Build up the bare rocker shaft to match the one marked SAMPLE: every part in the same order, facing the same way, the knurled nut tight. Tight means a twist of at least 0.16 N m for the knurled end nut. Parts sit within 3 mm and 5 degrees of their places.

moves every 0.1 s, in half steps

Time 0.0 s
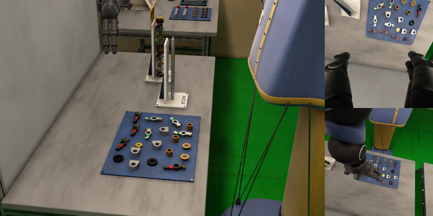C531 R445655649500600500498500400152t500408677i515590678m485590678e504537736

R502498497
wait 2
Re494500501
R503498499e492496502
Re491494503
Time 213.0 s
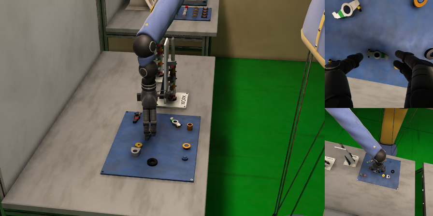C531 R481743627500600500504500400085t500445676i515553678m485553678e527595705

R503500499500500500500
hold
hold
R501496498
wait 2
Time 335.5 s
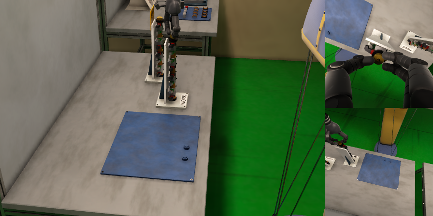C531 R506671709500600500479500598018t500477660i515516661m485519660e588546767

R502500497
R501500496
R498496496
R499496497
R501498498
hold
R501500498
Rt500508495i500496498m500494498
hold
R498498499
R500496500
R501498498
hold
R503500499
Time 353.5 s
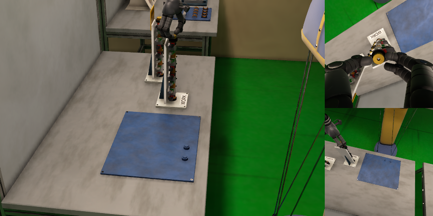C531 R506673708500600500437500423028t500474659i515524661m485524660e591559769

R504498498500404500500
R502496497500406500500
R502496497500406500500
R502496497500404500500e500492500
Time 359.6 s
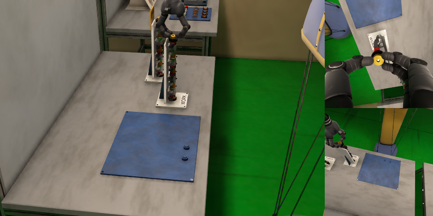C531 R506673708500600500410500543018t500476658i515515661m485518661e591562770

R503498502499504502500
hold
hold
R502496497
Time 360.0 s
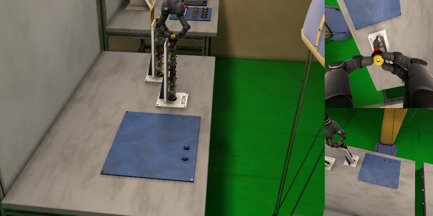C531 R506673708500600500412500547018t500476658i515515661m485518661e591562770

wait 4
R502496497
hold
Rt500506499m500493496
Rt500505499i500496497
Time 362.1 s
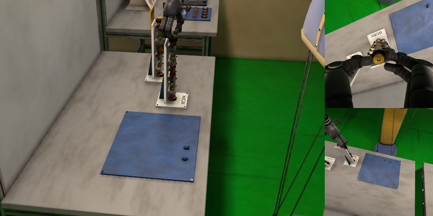C531 R506673708500600499447499415028t500474658i515524660m485524660e591557769

R501496498502406501500
R502498497500404500500
R502496497500406500500e500494500
R502496497500404500500
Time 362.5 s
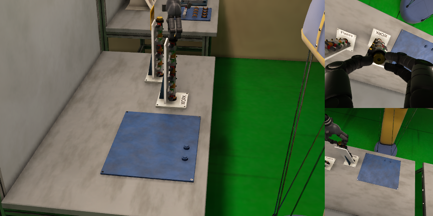C531 R506673708500600500525500403027t500474658i515524660m485524660e590555769

R502496497500404500500
R504498498500404500500e500492500
R503496499500406500500
R501496498502406501500
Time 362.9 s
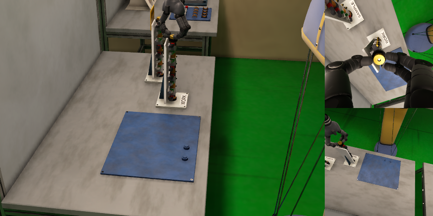C531 R506673708500600500583500444027t500474658i515524660m485524660e590553769

R502498497502404501500
R502496497500404500500e500494500
R502496497500404500500
R501496498500406500500
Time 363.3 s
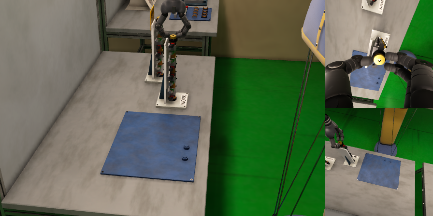C531 R506673708500600500599500514027t500474658i515524660m485524660e590552769

R501496498500406500500e500494500
R502496497500406500500
R504496498500406500500
R504498498500406500500
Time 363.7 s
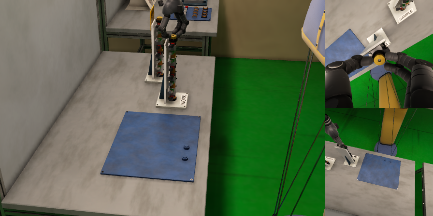C531 R506673708500600500565500576027t500474658i515524660m485524660e589551768

R504498498500408500500
R502498497502408501500
R501496498500406500500
R501496498500414500500e498494496
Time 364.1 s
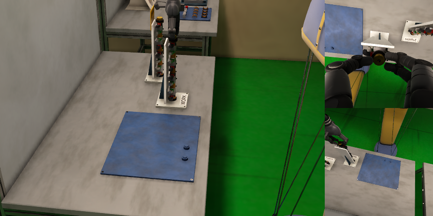C531 R506673708500600500500500600027t500474658i515524660m485524660e589551768

R502496497500450500500
R502496497500484500500
R502496497500498500500
R504498498
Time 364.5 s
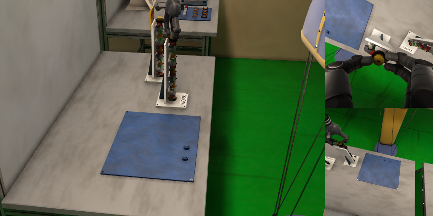C531 R506673708500600500477500597027t500474658i515524660m485524660e589550768

Rt500505500i500495500m500495500
hold
Rt500501500i500495500m500495500
Rt500498500i500495500m500495500
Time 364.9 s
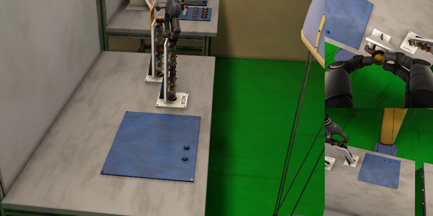C531 R506673708500600500477500597020t500477659i515519660m485520660e589550768

R501498498500510500500i500495500m500498500
R501498498500546500500i500495500m500500499
R502498497500578500500t500502499i500500499m500499499
R504496498502592501500t500504499i500499499m500497499e504508505
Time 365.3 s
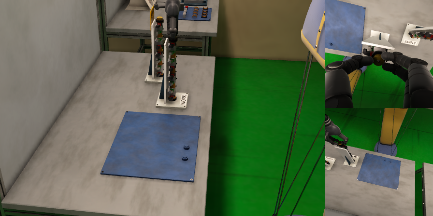C531 R506673709500600500501500600020t500475659i515515660m485520660e589551768

R505496496502596501500t500506497i500498498m500494498
R505498496500598500500t500506498
R505500496500596500500i500495498m500492497e505510503
R505500496500596500500
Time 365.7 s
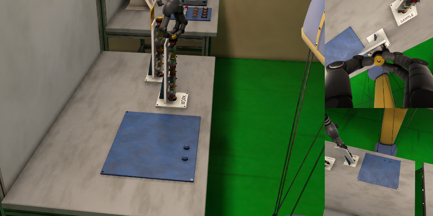C531 R506673709500600500572500569019t500477658i515516659m485520661e590553769

R503498495500598500500
R502500494502598501500e502508504
R502500494502596501500
R502500494500596500500
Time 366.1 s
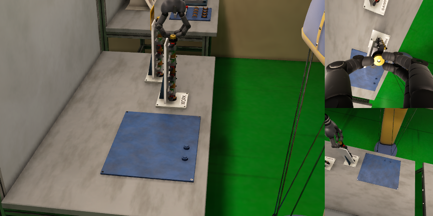C531 R507673709500600500600500503018t500477658i515516660m485520661e590554769

R500500493500596500500e500510500
R500500493500596500500
R497500493501596503500e503506502
R497500493502598501500
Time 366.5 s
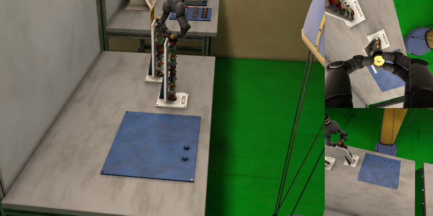C531 R507673709500600500582500443018t500477658i515516660m485520661e591555769

R497500493500596500500
R494500494500596500500
R495500497500596500500e498508499
R493500496501596503500
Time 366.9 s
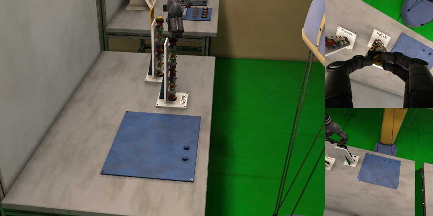C531 R507673709501600500516500401018t500477658i515516660m485520661e591557769

R494500498501598503500e503504502
R494500498500598500500
R493500500500596500500
R493500500500598500500
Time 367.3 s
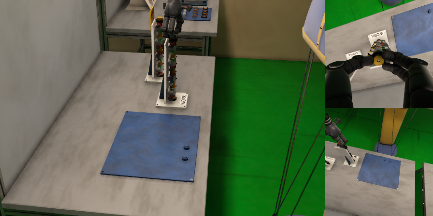C531 R507673708500600500446500416018t500477658i515516660m485519661e590558769

R494500501500596500500e503508502
R495500504501596503500
R497498505501598503500e506502502
R498500503500596500500
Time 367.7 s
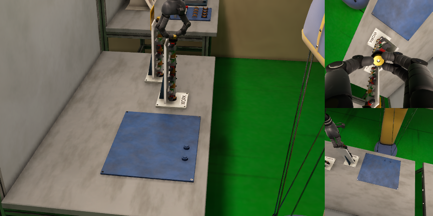C531 R507673708500600500404500473018t500476658i515515660m485519661e591559769

R498500503500596500500
R499500504499598502500
R502500504501584503500
R502500504502550501500e503502502
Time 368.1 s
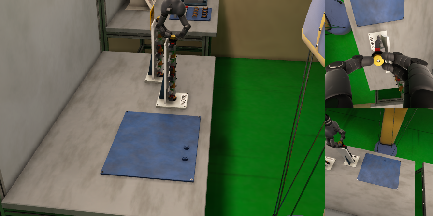C531 R506673708500600500406500534018t500476658i515515660m485519661e591561770

hold
hold
R504496498
hold
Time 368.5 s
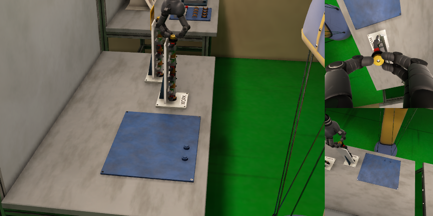C531 R506673708500600500412500547018t500476658i515515660m485519661e591560769

hold
hold
hold
R502496497
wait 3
R504498501t500504499i500498499m500496498
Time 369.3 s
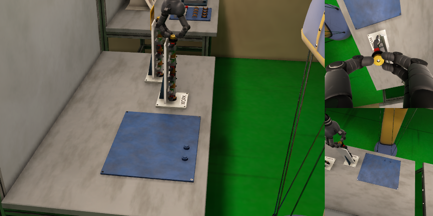C531 R506673708500600500411500547018t500476658i515515660m485519661e591560769

R502500504500494500500t500501500i500499500m500499500
R504500505500460500500t500499500i500501500m500501500
R503500502500424500500t500497500i500503500m500503500
R503500502500406500500t500496500i500504500m500505500e503494502
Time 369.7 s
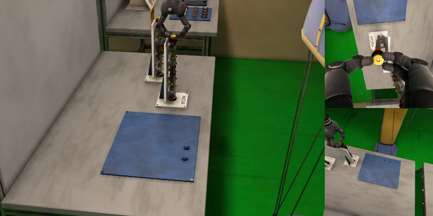C531 R506673708500600500402500519020t500475658i515517660m485520661e591561770

R502500501500404500500t500496500i500504500m500505500
R501496498500406500500t500497500i500503500
R503496495500404500500t500501500
R503496495500404500500e500494500
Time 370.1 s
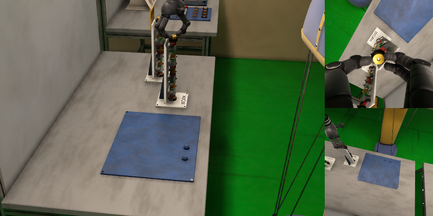C531 R506673709500600500414500448029t500472658i515521660m485524661e591560770

R502496497500406500500i500503500
R499496497500406500500t500501500i500503500m500500499
R501498498500404500500t500501500e498496499
R504498498502404501500
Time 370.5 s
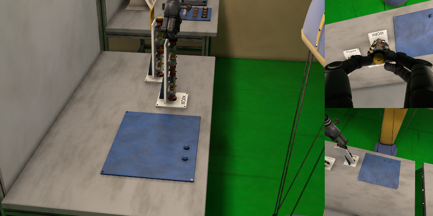C531 R506674709500600500470500405028t500474658i515523660m485524661e591558769

R502494497502406501500
R504496498501404498500e497496498
R502498497500406500500
R502496497500406500500e500492500
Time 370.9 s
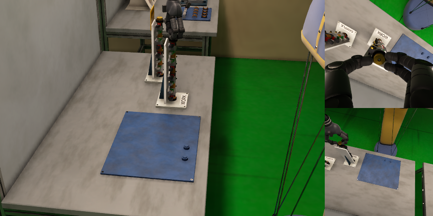C531 R506673708500600500541500409028t500474658i515524660m485524660e591557769

R504496498500404500500
R502496497500404500500
R501498498500406500500
R501496498500406500500e498494499
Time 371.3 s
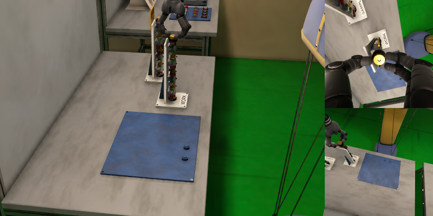C531 R506673709500600500591500459028t500474658i515524660m485524660e590556769

R502498497500406500500
R502496497502404501500
R504496498502404501500e502494501
R503496499500406500500
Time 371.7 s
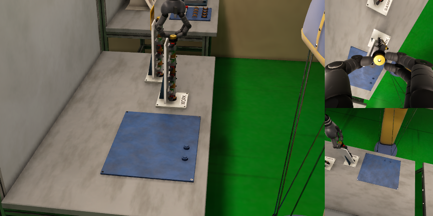C531 R506673709500600500596500529028t500474658i515524660m485524660e590554769

R502496497500406500500
R502498497500404500500e500494500
R501496498500404500500
R502496497500406500500
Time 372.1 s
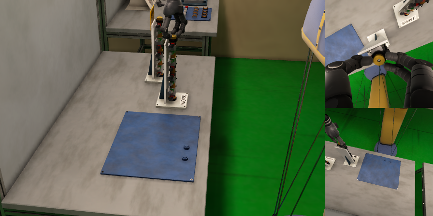C531 R506673709500600500552500585028t500474658i515524660m485524660e589552768

R502498497500404500500e500496500
R502496497500406500500
R504496498500414500500
R504498498500448500500
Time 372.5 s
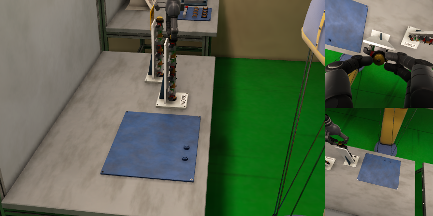C531 R506673708500600500485500599028t500474658i515524660m485524660e589551768

hold
hold
Rt500501501i500499500m500499500
Rt500505501i500495500m500495500
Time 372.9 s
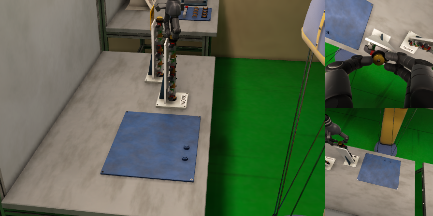C531 R506674708500600500478500598027t500475659i515523660m485524660e589551768

Rt500505500
Rt500500499i500495500m500495500
R501496498500506500500i500495500m500495500
R503496499500540500500i500495500m500495500
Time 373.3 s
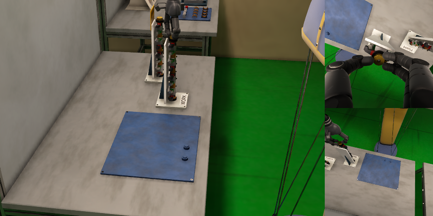C531 R506673708500600500484500599020t500475658i515517661m485519661e589551768

R503498499500576500500i500494500m500500499
R502498497500592500500t500503499i500498498m500497498e498508499
R502498497502594501500t500509497i500495497m500494497
R503498495502594501500t500514494i500491494m500489495
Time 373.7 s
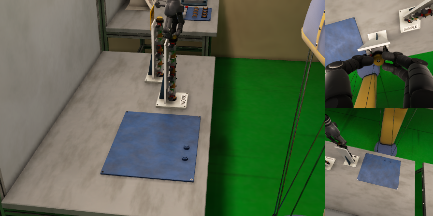C531 R506673709500600500549500587019t500476658i515516661m485519661e590553769

R503498495500594500500t500515493i500489494m500487494e500508500
R502498497500594500500t500515493i500487493m500485493
R502498497500594500500
R502498497500596500500e502508501
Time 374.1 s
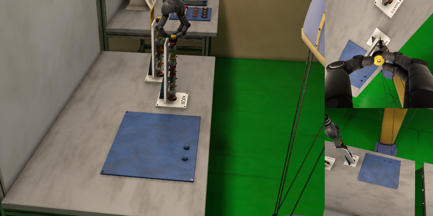C531 R507673709500600500594500533018t500477658i515517661m485520661e590555769

R501498496500594500500
R501498496502594501500
R501498496502594501500e500506500
R501498496501594503500
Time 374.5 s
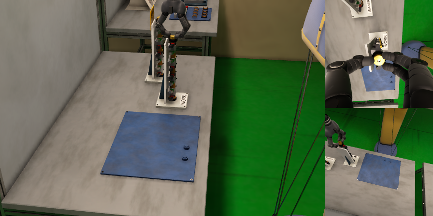C531 R507673709500600500593500463018t500477658i515517661m485520661e590556769

R499498494499594502500
R499498494500594500500
R498498496500594500500e495504497
R498498496502594501500
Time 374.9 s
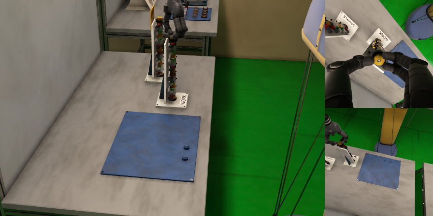C531 R507673709500600500553500415018t500478658i515517661m485520661e591557769

R498500496502594501500
R497500498500594500500
R497500498500594500500e498506499
R497500498502586501500
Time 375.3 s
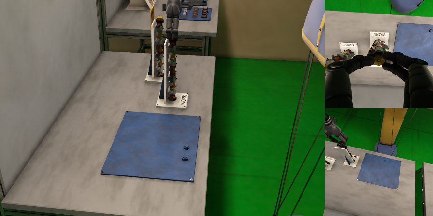C531 R507673708500600500485500401018t500478659i515517661m485520661e591559769

R496500499502554501500
R496500499500520500500
hold
hold
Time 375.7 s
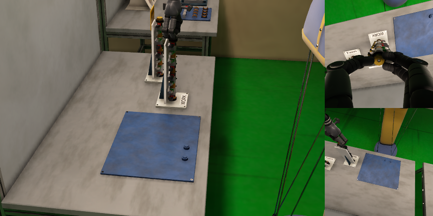C531 R507673708500600500461500408018t500478659i515517661m485520661e591559769

R496498499502524501500
R496500499502548501500e497488498
R496500499499558502500
R496498499500554500500e499494502
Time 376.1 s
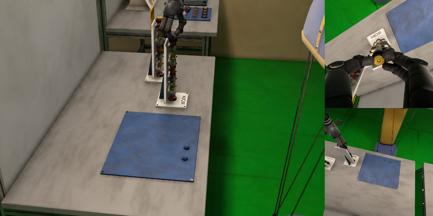C531 R507673708500600500432500426018t500477659i515517661m485520661e591558769

R497498501500534500500
hold
hold
hold
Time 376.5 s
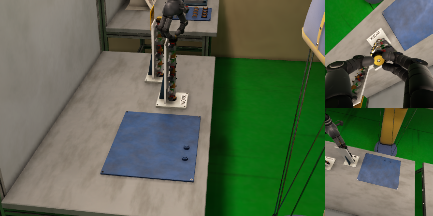C531 R507673708500600500425500434018t500477659i515516661m485520661e591557769

R497500501500524500500
R497500501500550500500
R496500502500558500500
R496500502502556501500
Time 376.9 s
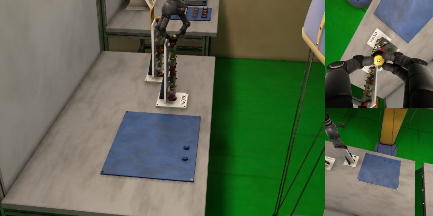C531 R507673708500600500407500463018t500477659i515516661m485519661e591558769

R498498503502536501500
hold
hold
R499498502500506500500
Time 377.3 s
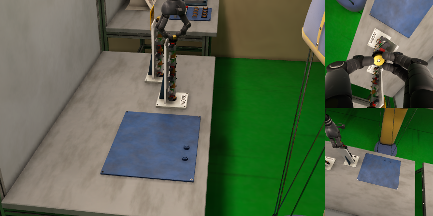C531 R507673708500600500404500473018t500477659i515516661m485519661e591559769

R499498502500514500500e500498500
R499498502500518500500
R499498502500516500500
R499498502500510500500
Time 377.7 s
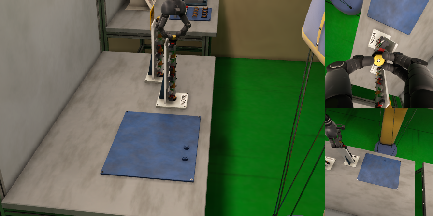C531 R507673708501600500401501483018t500477659i515516661m485520661e590559769

hold
hold
R501496498500500500500
hold
hold
